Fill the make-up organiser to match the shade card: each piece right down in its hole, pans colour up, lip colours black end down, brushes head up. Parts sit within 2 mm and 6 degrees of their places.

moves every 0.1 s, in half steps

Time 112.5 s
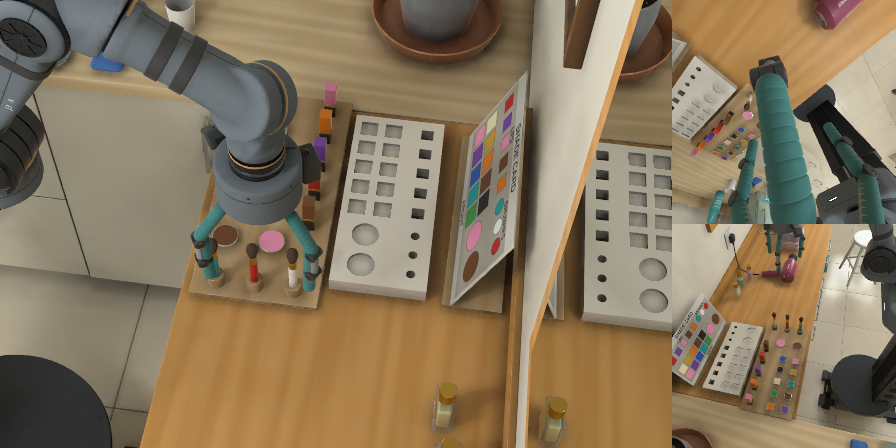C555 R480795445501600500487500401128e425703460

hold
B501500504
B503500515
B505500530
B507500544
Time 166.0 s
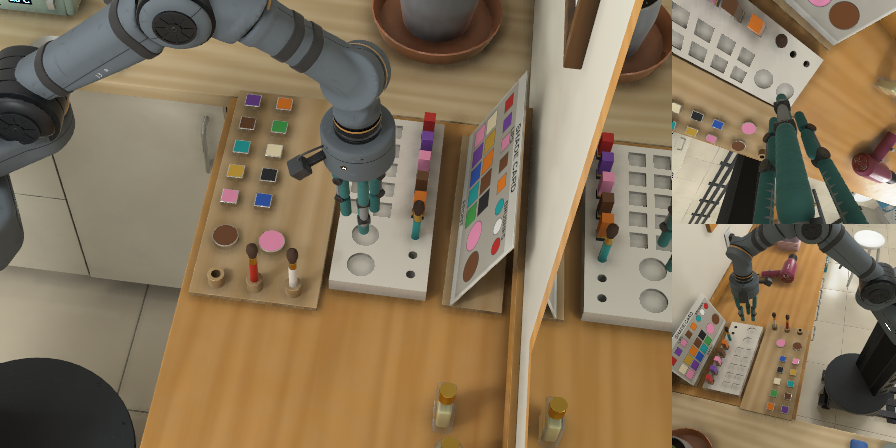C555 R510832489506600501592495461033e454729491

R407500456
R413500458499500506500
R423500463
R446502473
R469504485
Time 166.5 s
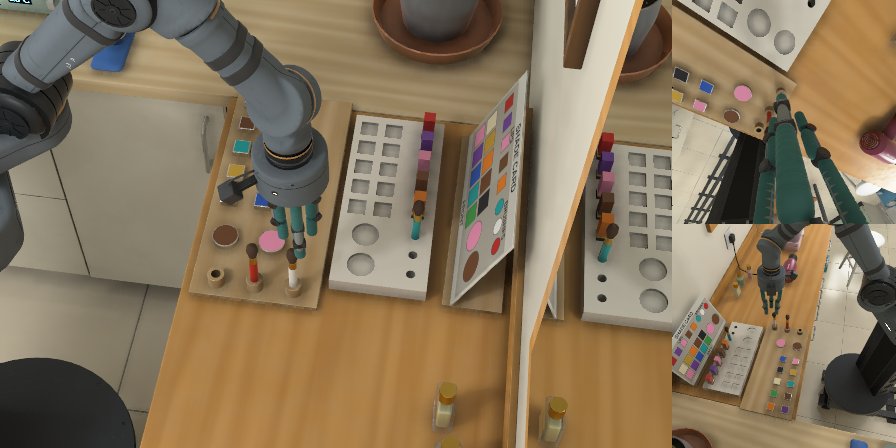C555 R488832478505600501592496461033e442719487

R488504495
R498506498
hold
R500504500
hold
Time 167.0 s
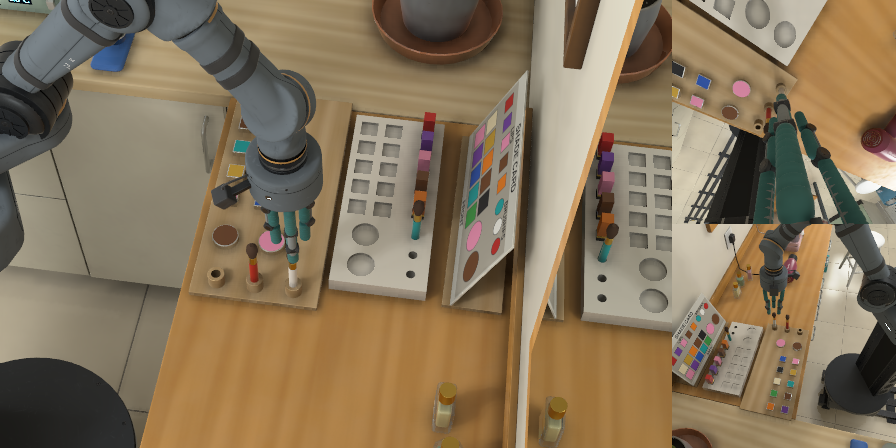C555 R487833478504600501592497461033e442719487

hold
R500502500
R500510498
R500522496
R502532498
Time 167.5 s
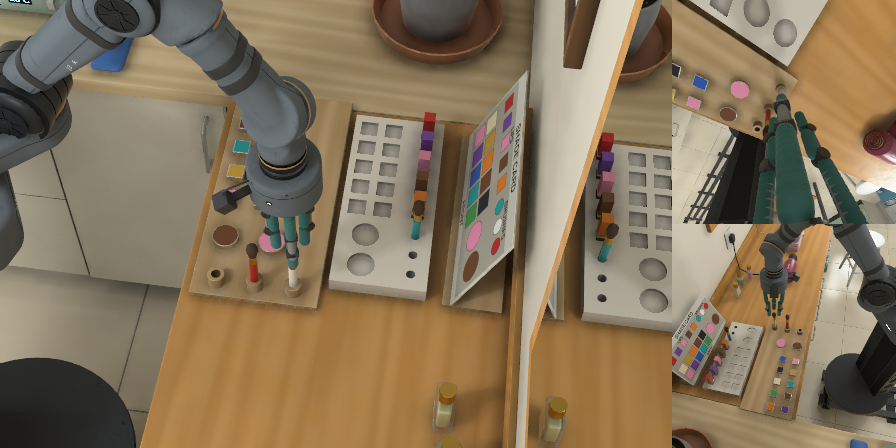C555 R487836477503600501592497462033e443721486

R502536500
R500530500
R500518500498500500479
R500510500
hold
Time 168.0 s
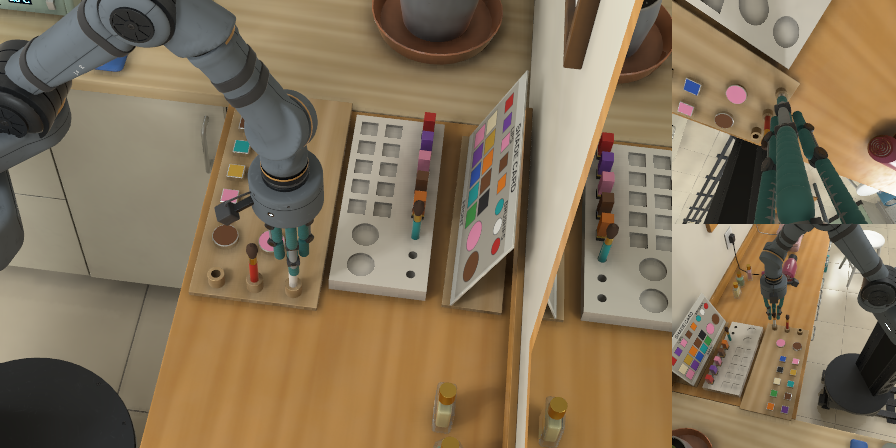C555 R487842477503600500592497461022e447724486

hold
hold
hold
R500486500
R502470500500500500494
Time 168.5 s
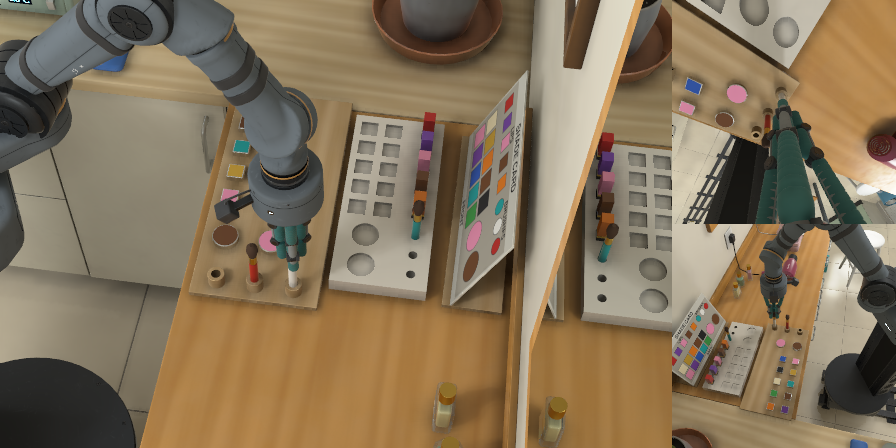C555 R487840477503600500592497461016e446724486

R506460501
R514460505
R541474514
R569490520
R590500528
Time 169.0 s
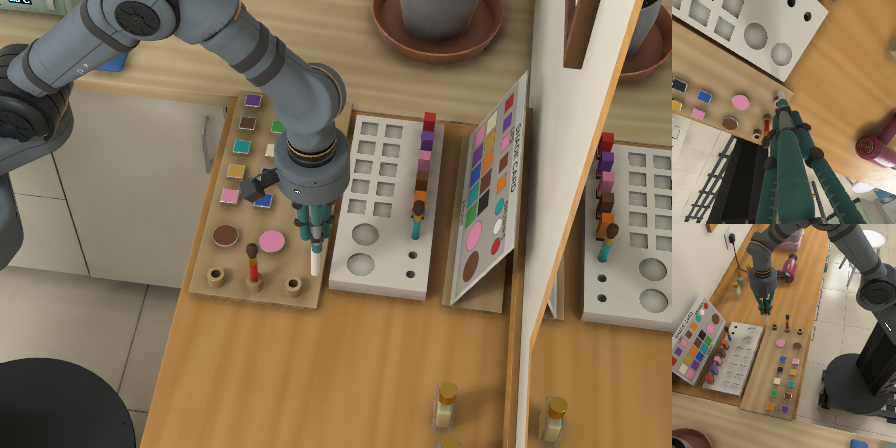C555 R498833481502600500592498461016e448723488

R602502531
R606500531
R606500531
R600502531
R592502528
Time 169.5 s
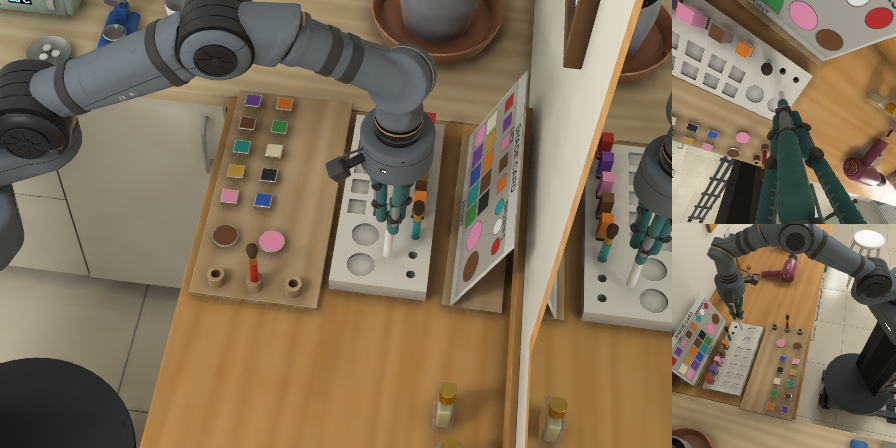C555 R526833489502600500592498461016e466741489

R567504520
R539508511
R518510506500500498500
R506510501
R502510500
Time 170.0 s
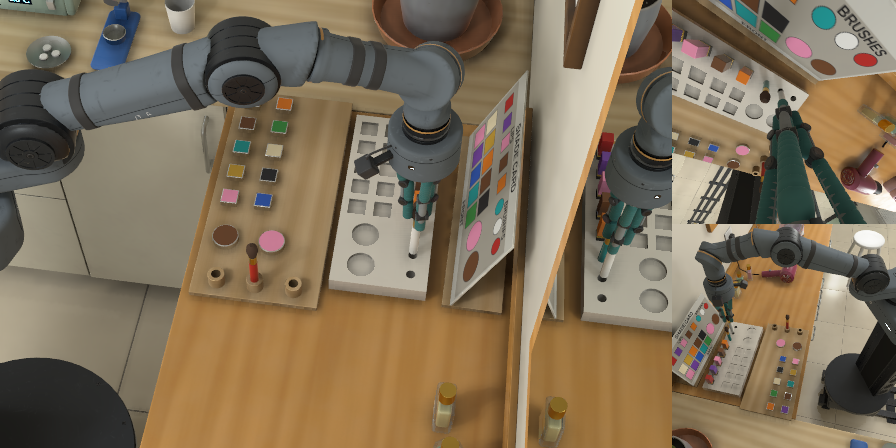C555 R533835492503600500592497461016e473753488

R500510500
hold
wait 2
R500502500
R502504500
R502506500
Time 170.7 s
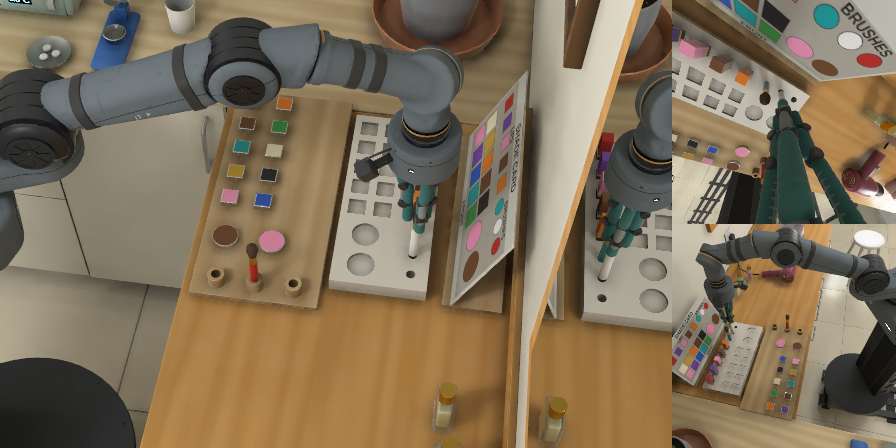C555 R533837492503600500592497461016e473754489

R502508500
R500510500
R500512500
R500512500
R500512500
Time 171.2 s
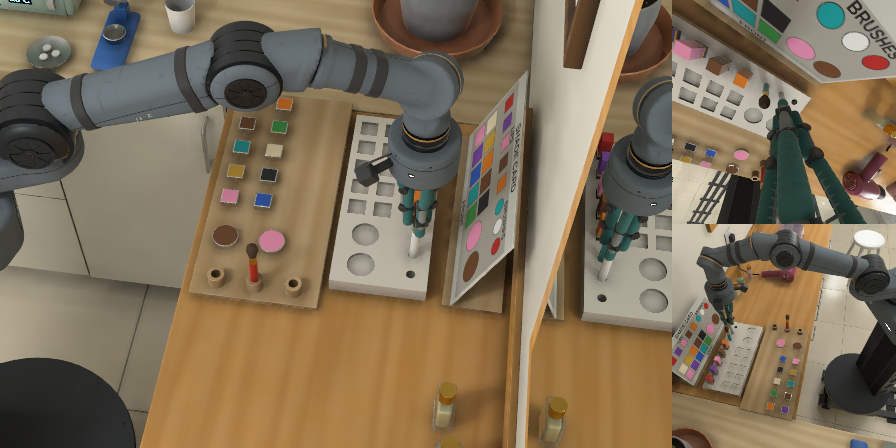C555 R533839492503600500592497461016e474755489

R500512500
R500510500
R500510500
R500510500
R500510500
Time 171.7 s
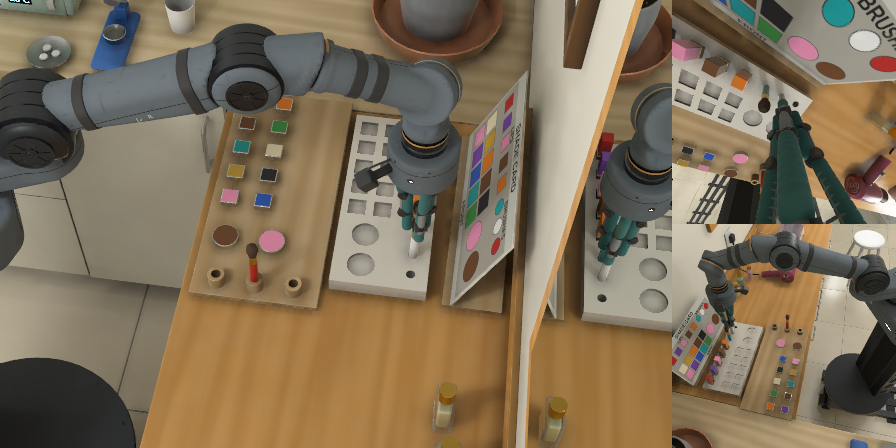C555 R533842492503600500592497461016e474756489

R500506500
hold
R500502500
hold
R500502500500500500512
hold
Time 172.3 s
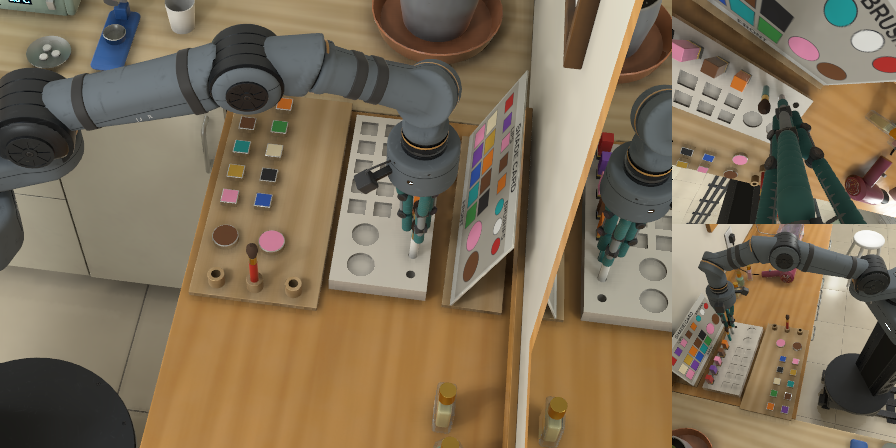C555 R533843492503600500592497461018e474756489

hold
hold
R500498500
R500486500
R500472500
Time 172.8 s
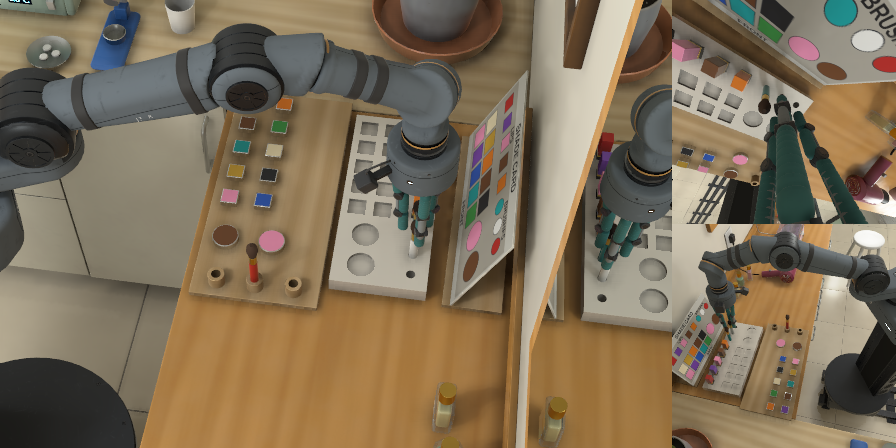C555 R533842492503600500592497461028e474756489

R494460497
R484454497500500500504
R464460493e469446509
R441474489500500502500e457432508
R419488487e445424507
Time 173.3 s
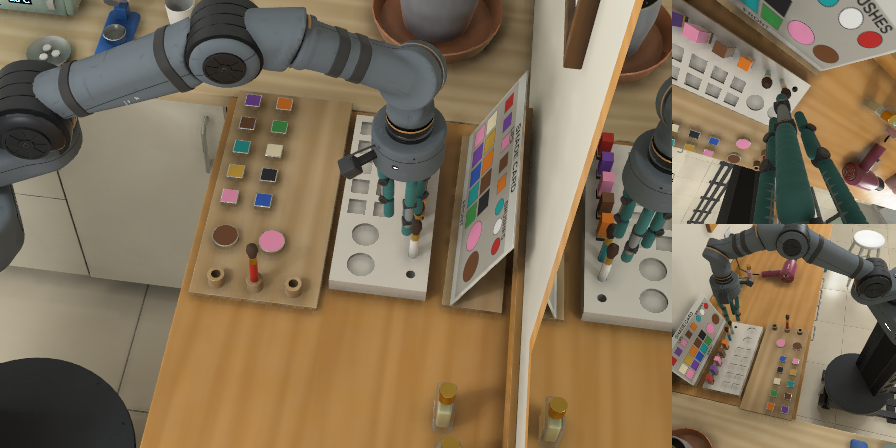C555 R526832490503600500592497461032e467742490

R407496482500500502500e439428507
R399500479e438436503
R399500481500500504500e440446501
R399500481
R401500482
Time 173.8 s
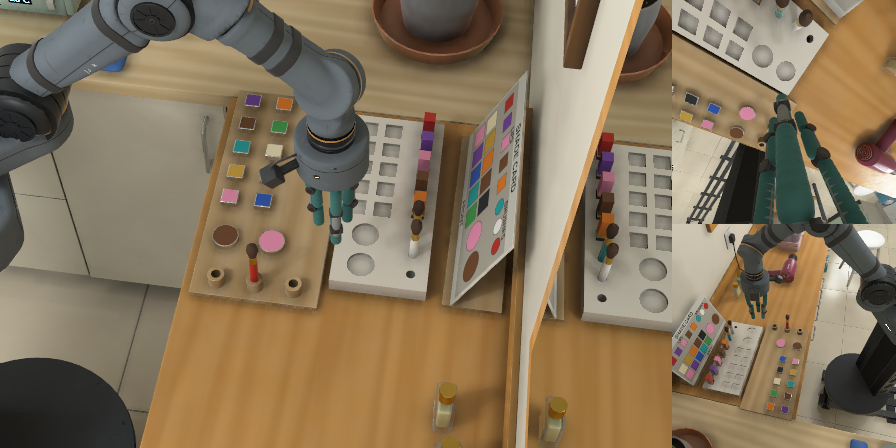C555 R499832485503600501592497461032e449725490

R401500480
R403500480500500504500
R411500482
R429500486
R455502492
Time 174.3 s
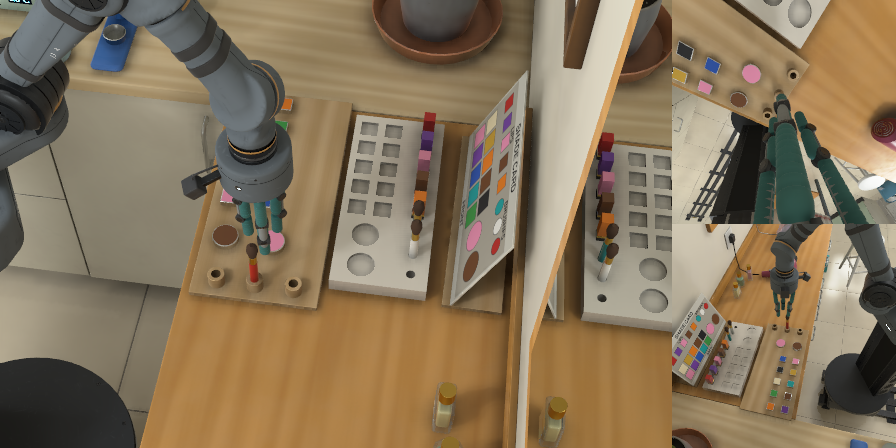C555 R475832480503600501592498461032e434715490

R478504496500500504500
R492504497
R498504498
R500504500
R500504500
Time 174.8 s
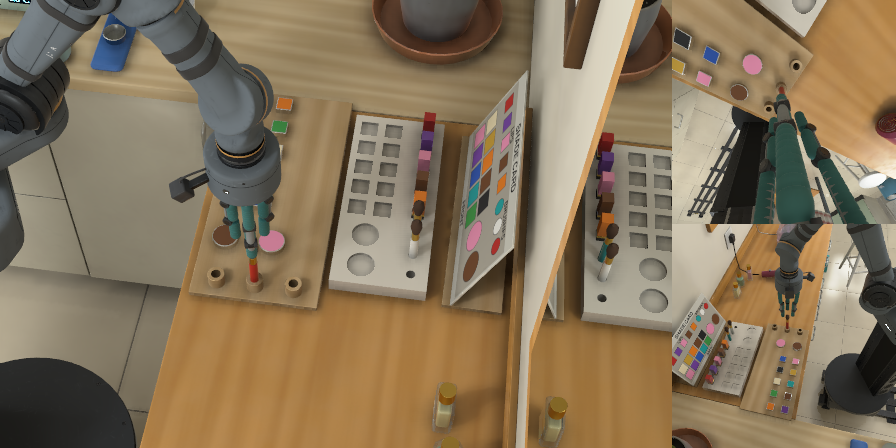C555 R472833479501600500592499461032e433715489

hold
hold
hold
R500510500
R500522498
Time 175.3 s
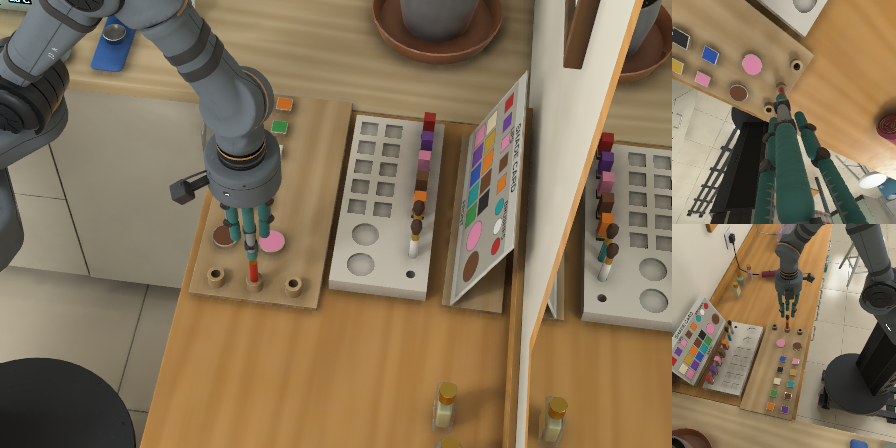C555 R472835479501600500592499461032e434716489

R502534498
R502536500
R500528500
R500518500500500500479
hold
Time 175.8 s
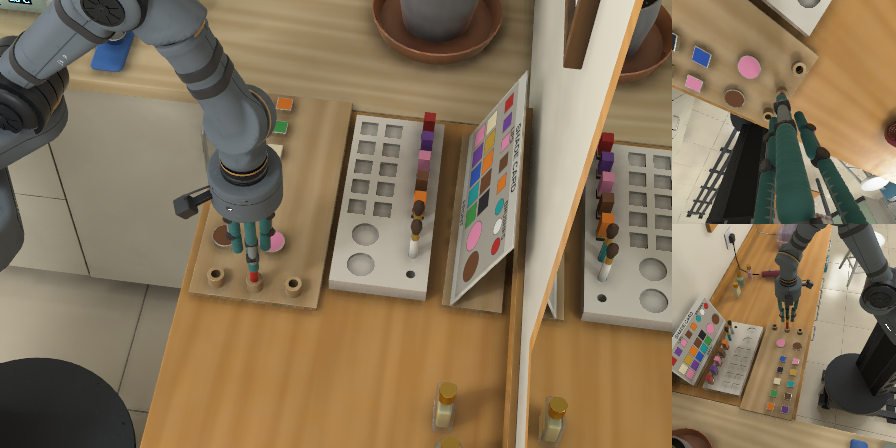C555 R472842479501600501592500461029e440720488

R500502500
R500502500
hold
hold
R500486500500500500494
